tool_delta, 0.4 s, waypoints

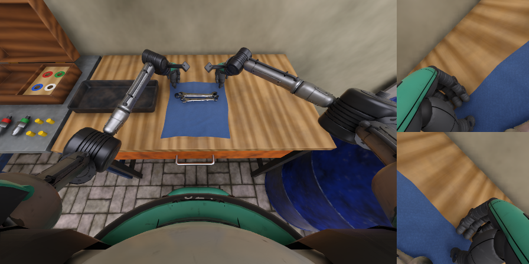R 105 466 535, -1 100 5, -18 -5 98, 22, tips 15 28 124, 21 65 126, 4 65 125, -13 66 121, -27 68 109. L -112 466 535, 1 100 4, -17 4 -98, 22, tips 15 -28 124, 21 -65 126, 4 -65 125, -12 -66 122, -27 -68 109. Base. Head 0 54. Camera 1284, 0 88 48, 100 0 0

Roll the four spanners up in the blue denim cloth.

R500500504500500500499t500500500i500500500m500499500r500500500l500500500 L500500504500500500501t500500500i500500500m500500500r500500500l500500500 B500500500
